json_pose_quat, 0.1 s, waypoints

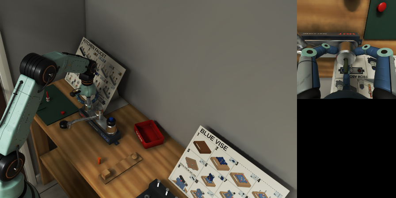R 484 180 83, 0 0 -100, 52 85 0, 42, tips 0 -31 135, 25 14 132, -25 14 132. Base. Camera -189 -810 1125, 59 50 -63, 71 -70 11
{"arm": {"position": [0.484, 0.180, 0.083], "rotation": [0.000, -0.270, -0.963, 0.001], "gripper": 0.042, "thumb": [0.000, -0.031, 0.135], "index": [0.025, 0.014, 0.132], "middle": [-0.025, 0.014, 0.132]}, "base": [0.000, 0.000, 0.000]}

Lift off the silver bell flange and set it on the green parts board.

{"arm": {"position": [0.484, 0.180, 0.130], "rotation": [0.001, -0.272, -0.962, 0.005], "gripper": 0.028, "thumb": [0.000, -0.026, 0.133], "index": [0.016, 0.010, 0.128], "middle": [-0.016, 0.010, 0.128]}}
